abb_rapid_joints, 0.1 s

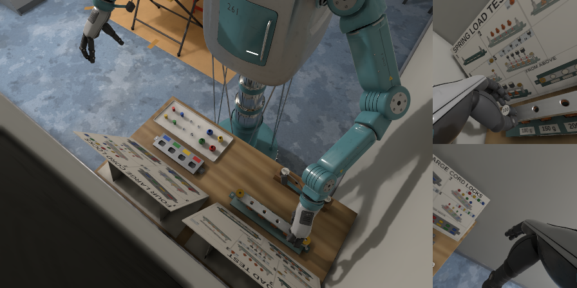R joints 71 87 -80 131 -132 63 -115, 397 -368 341, 0 0 -100, 99 -17 0, 96, tips 15 -12 123, 21 106 124, 4 106 125. L joints 10 48 -24 83 20 -48 51, 456 457 102, 1 0 -100, -90 -43 -1, 35, tips 15 -22 125, 24 -72 125, 6 -72 126. Torso joints 469. Base. Camera 716 365 974, -36 -30 -88, -61 79 -1
T_ROB_R: MoveAbsJ [70.9,86.6,-80.5,131.2,-132.1,63.1,-114.7], vmax, fine, tool0;
T_ROB_R: g_MoveTo 96.0;
T_ROB_R: Set_thumb [15.0,-12.0,123.1];
T_ROB_R: Set_index [21.2,105.6,124.3];
T_ROB_R: Set_middle [4.0,106.3,125.3];
T_ROB_L: MoveAbsJ [10.5,47.6,-24.5,82.7,19.6,-47.7,51.0], vmax, fine, tool0;
T_ROB_L: g_MoveTo 35.1;
T_ROB_L: Set_thumb [15.3,-21.7,124.6];
T_ROB_L: Set_index [24.2,-71.7,125.4];
T_ROB_L: Set_middle [6.5,-71.9,125.5];
Set_torso [469.4];
Set_base [0.0,0.0,0.0];

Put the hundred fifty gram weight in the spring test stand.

T_ROB_L: MoveAbsJ [10.3,49.5,-24.8,85.2,20.7,-49.1,52.1], vmax, fine, tool0;
T_ROB_L: g_MoveTo 40.8;
T_ROB_L: Set_thumb [15.3,-18.7,124.7];
T_ROB_L: Set_index [23.4,-74.4,125.4];
T_ROB_L: Set_middle [6.0,-74.4,125.5];
Set_base [0.0,0.1,0.0];
